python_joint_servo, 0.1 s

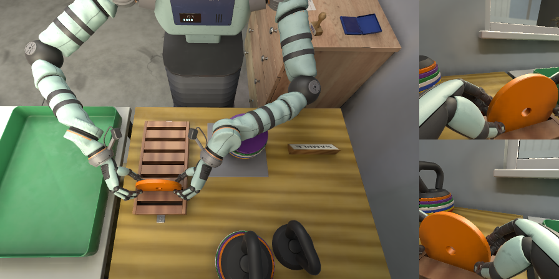R joints 53 62 -46 94 79 -32 65, 623 -181 74, 8 70 -70, 100 -6 6, 18, tips 12 24 104, 20 55 105, 5 55 105. L joints 67 30 -56 86 42 -46 107, 623 -67 74, 9 -74 -67, -100 -6 -6, 18, tips 13 -24 105, 20 -55 105, 5 -55 105. Torso joints 179. Base. Camera 773 9 715, -42 2 -91, 0 100 2
right.servo_j([0.929, 1.083, -0.809, 1.644, 1.386, -0.564, 1.130])
right.gripper.move(0.018)
right.move_thumb(0.012, 0.024, 0.104)
right.move_index(0.020, 0.055, 0.105)
right.move_middle(0.005, 0.055, 0.105)
left.servo_j([1.167, 0.516, -0.973, 1.503, 0.726, -0.809, 1.870])
left.gripper.move(0.018)
left.move_thumb(0.013, -0.024, 0.105)
left.move_index(0.020, -0.055, 0.105)
left.move_middle(0.005, -0.055, 0.105)
torso.move(0.179)
base.move(0.000, 0.000, 0.000)

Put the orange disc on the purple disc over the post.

right.servo_j([0.930, 1.082, -0.809, 1.643, 1.387, -0.565, 1.129])
right.gripper.move(0.011)
right.move_thumb(0.012, 0.028, 0.104)
right.move_index(0.020, 0.051, 0.105)
right.move_middle(0.005, 0.051, 0.105)
left.gripper.move(0.008)
left.move_thumb(0.013, -0.030, 0.105)
left.move_index(0.020, -0.050, 0.105)
left.move_middle(0.005, -0.050, 0.105)
